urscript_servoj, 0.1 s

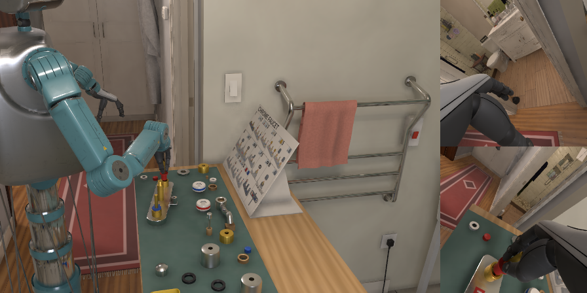R joints 14 34 -36 112 39 -60 -7, 395 -125 99, 4 4 -100, 67 74 6, 1, tips 15 38 124, 24 53 125, 5 55 125. L joints 49 79 -80 131 23 -62 83, 372 335 162, 0 0 -100, -98 -20 0, 96, tips 15 12 123, 21 -106 124, 4 -106 125. Torso joints 481. Base. Camera -210 -1383 780, 52 76 -39, 83 -55 2
servoj([0.2450, 0.5858, -0.6207, 1.9532, 0.6844, -1.0433, -0.1193]) # right
rq_move(253) # right
set_thumb([0.015, 0.038, 0.124]) # right
set_index([0.024, 0.053, 0.125]) # right
set_middle([0.005, 0.055, 0.125]) # right
servoj([0.8508, 1.3719, -1.3883, 2.2805, 0.4037, -1.0826, 1.4486]) # left
rq_move(0) # left
set_thumb([0.015, 0.012, 0.123]) # left
set_index([0.021, -0.106, 0.124]) # left
set_middle([0.004, -0.106, 0.125]) # left
set_torso([0.481])
set_base([0.000, 0.000, 0.0000])

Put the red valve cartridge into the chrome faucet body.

servoj([0.2337, 0.5778, -0.6294, 1.9162, 0.6782, -1.0052, -0.1403]) # right
rq_move(255) # right
set_thumb([0.015, 0.047, 0.121]) # right
set_index([0.022, 0.048, 0.123]) # right
set_middle([0.005, 0.049, 0.122]) # right
set_base([0.000, 0.000, -0.0002])
